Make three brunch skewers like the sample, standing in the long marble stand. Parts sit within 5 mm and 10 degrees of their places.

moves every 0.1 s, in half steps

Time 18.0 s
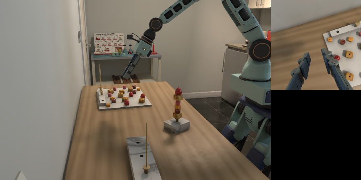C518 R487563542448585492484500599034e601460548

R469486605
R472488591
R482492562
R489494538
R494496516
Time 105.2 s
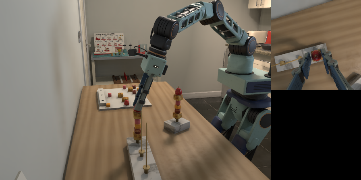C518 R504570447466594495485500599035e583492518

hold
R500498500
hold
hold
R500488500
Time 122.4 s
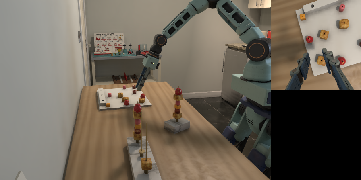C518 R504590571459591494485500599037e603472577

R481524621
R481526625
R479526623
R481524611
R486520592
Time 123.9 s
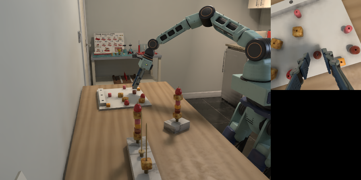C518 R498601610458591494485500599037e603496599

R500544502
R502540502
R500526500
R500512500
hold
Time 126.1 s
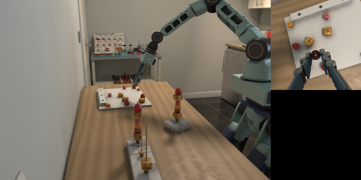C518 R500586580457590494485499599025e605476583

R509466382e496456438
R509466384
R509466384
R509466386
R509466384
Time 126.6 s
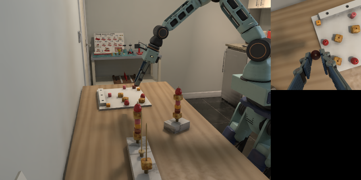C518 R502576548457590494485499599025e604464564

R507466384
R507466384500500498500
R509466386e501486446
R509464384
R507466386
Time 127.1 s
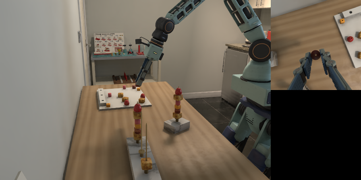C518 R505567516458591494486499599025e605458547

R507464382
R509466386
R507464382498498500500
R507466386
R507468382e483510452
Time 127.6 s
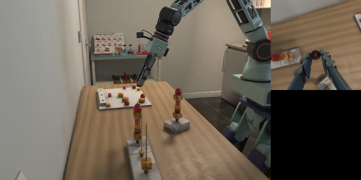C518 R507557484458591494485500599025e603457532

R507474384e479516453
R509480380e476520445
R509482378e474524439
R509488378e472530435
R507494380e474536431
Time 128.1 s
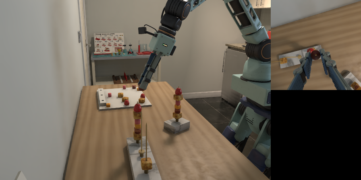C518 R509551451459591494485500599025e596464517

R507500380e476544425
R509502376e478550419
R509508378e480558415
R507512382e486566410
R505512392e492568414
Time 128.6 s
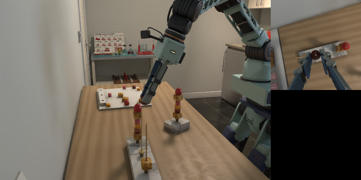C518 R511553418459591494485500599025e590479494

R506510410e500562424
R504506438e502548444
R501504462e503532466
R500500484e500512486
R500500496498500502500
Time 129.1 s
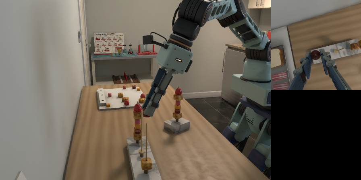C518 R512554403459591494485500599025e591491480

hold
hold
R498512500
R498524500
R498532502
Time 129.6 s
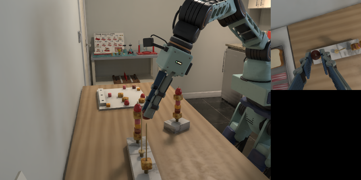C518 R512557403458590493485500599025e590491481

R500534502
R500544500
R500560500
R500582500
R500594500
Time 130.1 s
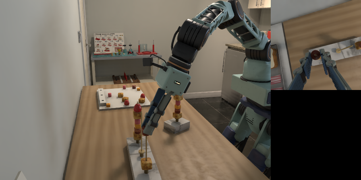C518 R512572403458590493485500599025e588494481

R502596500
R502584500500500500500
R502558500e488526494
R500536500500500500511
R498516500
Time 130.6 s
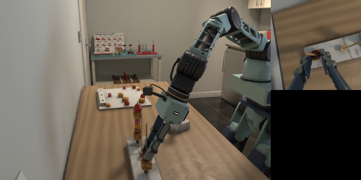C518 R512591403458591494485500599028e586501479

hold
hold
hold
hold
R514494504
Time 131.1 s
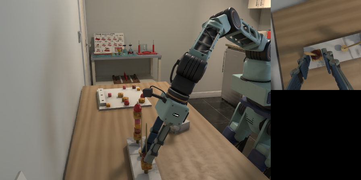C518 R512592403458591494485500599036e586501479

R530490507
R554478513
R573472524
R556474563
R529482603
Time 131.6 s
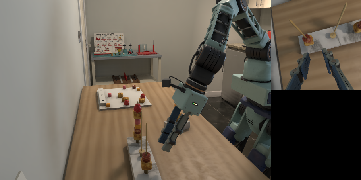C518 R526586413457590493485500599036e592485485

R501488628e506430582
R490492632e504442584
R485494628502502498500e506452576
R487494628
R487492626
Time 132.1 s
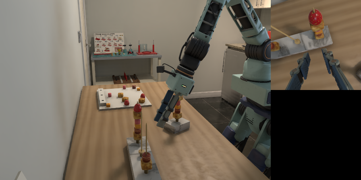C518 R524584448457590493485500599036e595468506

R485492628
R485494628
R486494630
R487492628
R487494624500502498500e514484572
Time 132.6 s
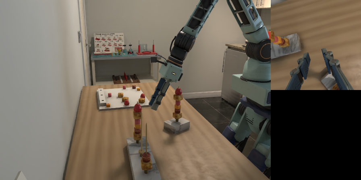C518 R520582483458590494486500599036e601459524

R487496626e512488574
R485498628e512492570
R487502628e512496570
R485504626e510502574
R485508628e508508578
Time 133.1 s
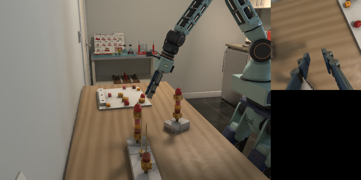C518 R516582518458591494486500599036e605457544

R485510624e508514578
R487514626e508518582
R487514624e508524584
R485518628e508530586
R485520624500502500500e510536584
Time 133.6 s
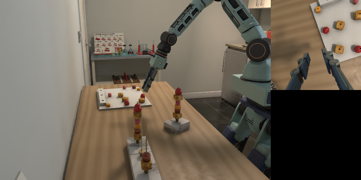C518 R512586553458591494486500599036e607464567

R485520624e512542584
R487520624e514546584
R487522626e516552580
R485522624e518556574
R483522626e518562572
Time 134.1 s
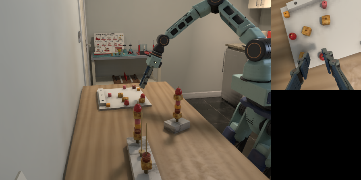C518 R509592587459591494487501599036e611478590

R485520626500502502500
R485520626
R487520622
R487518612
R489516596
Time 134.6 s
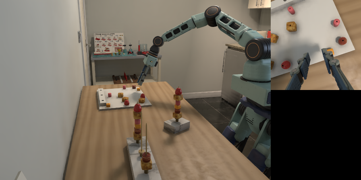C518 R506597620459591494487501599036e613496605

R492512568
R495508542
R497502520
Re502506504
hold
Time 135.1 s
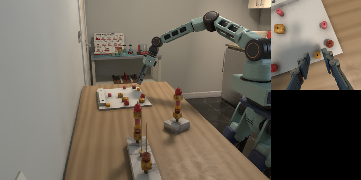C518 R505599628458591494488501599036e612503608

hold
R500510500
R502520500
R502536500
R502546500
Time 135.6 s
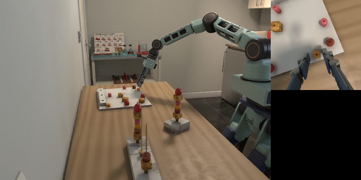C518 R505604628458591494488501599036e612505608

R500540500
R500526500
R500512500
R500504500
hold
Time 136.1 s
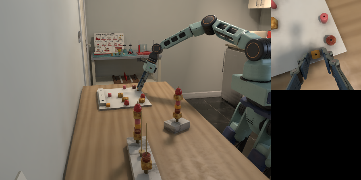C518 R505609628458591494488500599036e611509609

R500500500500500500483
hold
hold
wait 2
R500498500500500500496
hold
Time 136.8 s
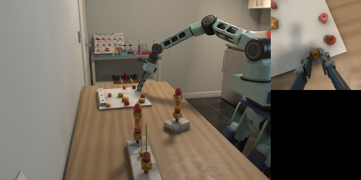C518 R505609628458591495488500599022e611508609

hold
hold
R500488500
R500472498
R502446492
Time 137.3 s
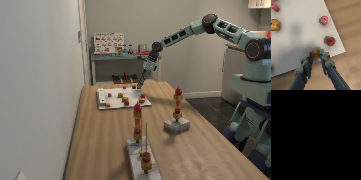C518 R505605628458591494488500599022e611507609

R501430478
R502432442e513440480
R503450404
R505464386
R505470382
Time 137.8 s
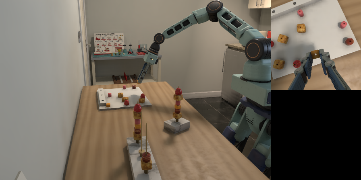C518 R506590606458590495488500599022e614489601

R505472382
R505472382
R505472380e488446442
R505472382e488452442
R505472382500498500500e488456438
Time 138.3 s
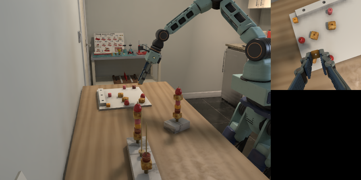C518 R507582574458590495488500599022e611473585

R505472378
R505472380
R505472382
R505472382
R505472382
